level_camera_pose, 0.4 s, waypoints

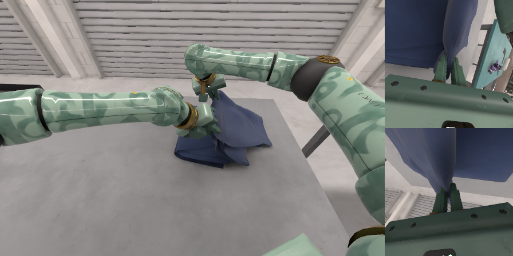R 93 350 516, 37 86 35, -92 38 5, 8. L 70 353 330, 64 71 29, 75 -66 -5, 11. Base. Head -20 46. Camera 1283, 0 72 70, 100 0 0
R523587379537586535408538505008 L517588332564571529575434495011 B500500500 E500500

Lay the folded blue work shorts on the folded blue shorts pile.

R508597382542584535410542506005 L502598336558576530581441495007
